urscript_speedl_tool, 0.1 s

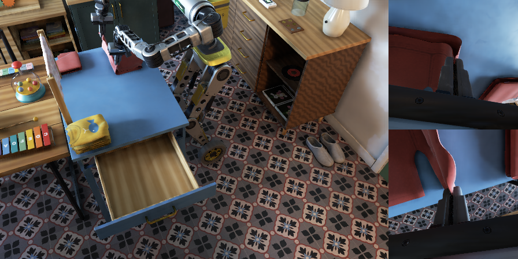R -518 1050 1609, -16 98 -13, -90 -20 -38, 3. L -414 1096 1419, -30 95 6, -88 -25 -41, 3. Base. Camera 1949, 0 76 65, 100 0 0

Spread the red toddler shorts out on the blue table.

speedl(in_tool([0.001, -0.111, -0.055, -0.13, 0.07, 0.01]), a=5) # right
rq_move(255) # right
speedl(in_tool([-0.004, -0.056, -0.035, -0.25, 0.00, 0.07]), a=5) # left
rq_move(253) # left
set_base([0.000, 0.000, 0.00])
